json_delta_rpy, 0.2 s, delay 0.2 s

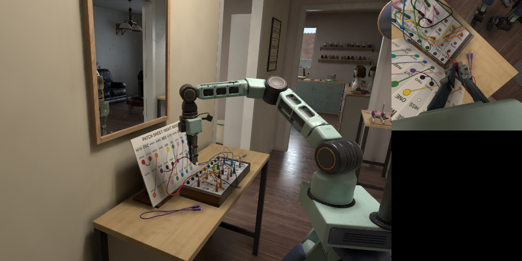R 524 -220 1013, -10 -7 -99, -53 85 -1, 11. Base. Camera 430 883 1450, 8 -96 -28, -100 -9 3

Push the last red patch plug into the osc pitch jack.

{"arm": {"position": {"x": -11.0, "y": -11.7, "z": 3.4}, "rotation": {"roll": 1.7, "pitch": -4.2, "yaw": -7.1}, "grip": 0.00}}
